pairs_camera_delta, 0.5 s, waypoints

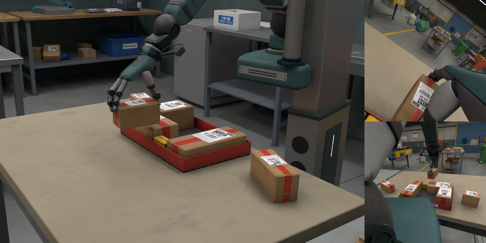R -126 -43 1234, 3 98 19, -86 13 -49, 96, tips 15 -17 120, 21 112 121, 5 111 123. Base. Camera 1358, 1 -95 -32

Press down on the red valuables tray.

position x=+20 y=-3 z=+5 rotation rx=+0.0 ry=-0.5 rz=-0.2 thumb thumb_x=-1 thumb_y=+13 thumb_z=+3 index index_x=-1 index_y=-18 index_z=+5 middle middle_x=+1 middle_y=-11 middle_z=+2 | base forward=+0 left=+0 turn_left=+0.1
